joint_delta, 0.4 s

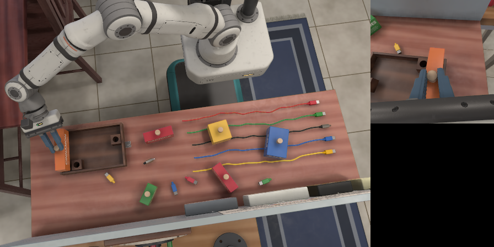R joints 75 46 73 51 67 69, 392 -620 114, 71 14 -69, 20 -98 1, 18. Torso joints 483. Camera 615 -221 1099, -24 3 -97, 14 99 0

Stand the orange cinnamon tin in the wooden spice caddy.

R501509503502497486482
